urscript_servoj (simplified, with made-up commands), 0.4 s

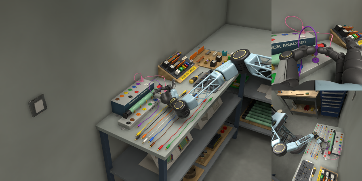R joints 44 99 63 98 -10 -96 25, 904 -143 81, 80 -60 -2, -60 -80 1, 3, tips 0 -15 157, 30 100 175, 0 11 159, -30 95 176. Torso joints 604. Base. Camera 141 1331 1099, 46 -71 -52, -86 -51 -7
servoj([0.7655, 1.7354, 1.0926, 1.7111, -0.1825, -1.6695, 0.4373])
rq_move(250)
set_thumb([0.000, -0.015, 0.157])
set_index([0.030, 0.100, 0.175])
set_middle([0.000, 0.011, 0.159])
set_ring([-0.030, 0.095, 0.176])
set_torso([0.604])
set_base([0.000, 0.000, 0.0000])

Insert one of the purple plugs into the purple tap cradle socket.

servoj([0.7649, 1.7545, 1.0936, 1.6963, -0.1988, -1.6630, 0.4351])
rq_move(255)
set_thumb([0.000, 0.001, 0.147])
set_middle([0.000, -0.014, 0.142])
set_base([0.000, 0.000, -0.0002])
